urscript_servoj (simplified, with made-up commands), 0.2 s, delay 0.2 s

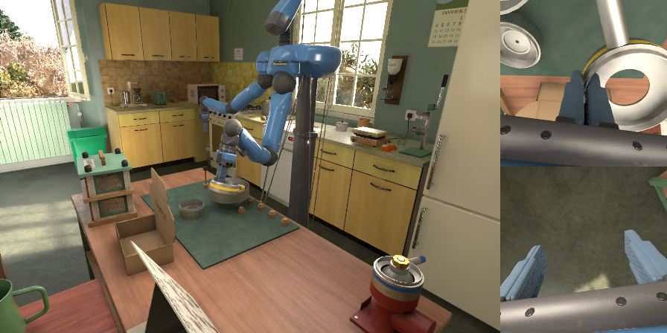R joints 51 50 50 0 -100 -51, 471 -701 950, 0 0 -100, 0 100 0, 94. L joints 44 13 119 3 -114 -21, 415 514 994, 26 18 -95, -36 93 8, 8. Torso joints 702. Base. Camera 464 1627 1453, -15 -93 -34, -99 15 2
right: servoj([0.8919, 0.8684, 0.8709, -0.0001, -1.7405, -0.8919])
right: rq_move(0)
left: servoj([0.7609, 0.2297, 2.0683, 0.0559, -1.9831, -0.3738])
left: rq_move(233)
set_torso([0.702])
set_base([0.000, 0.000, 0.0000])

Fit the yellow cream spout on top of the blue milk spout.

right: servoj([0.8913, 0.8677, 0.8723, -0.0005, -1.7403, -0.8914])
left: servoj([0.7610, 0.2307, 2.0671, 0.0557, -1.9836, -0.3743])
left: rq_move(255)
set_base([-0.038, 0.071, -0.0023])
